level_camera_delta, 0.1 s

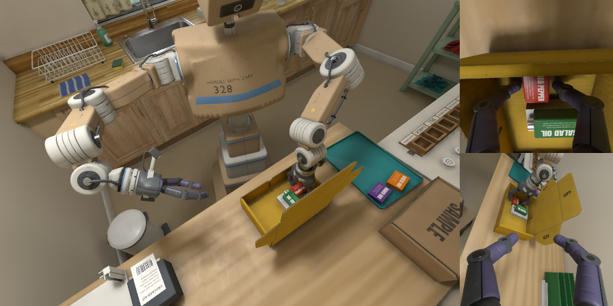R -132 465 236, 86 50 6, 41 -63 -66, 56, tips 0 -37 146, 0 36 147. L 179 738 357, 0 100 0, 53 0 -85, 49, tips 0 33 146, 0 -32 146. Base. Camera 1609, -9 80 60, 99 12 0

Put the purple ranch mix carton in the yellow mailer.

R500500500500500500501t500499500i500500500 L500499500500500500501t500500500i500498500 B500500500
